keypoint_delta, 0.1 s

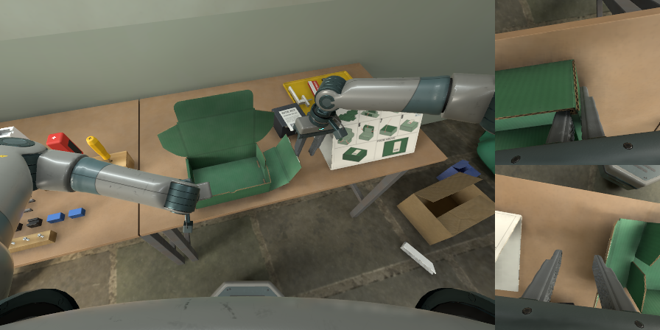R 199 642 480, -7 100 1, -96 -6 -27, 49. L -189 715 361, -13 87 48, -97 0 -26, 9. Base. Head 0 56. Camera 737, 0 83 56, 100 0 0

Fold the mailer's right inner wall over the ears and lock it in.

R480517495449506486446472485 L500501500508500502491500498 B500500500 E500500
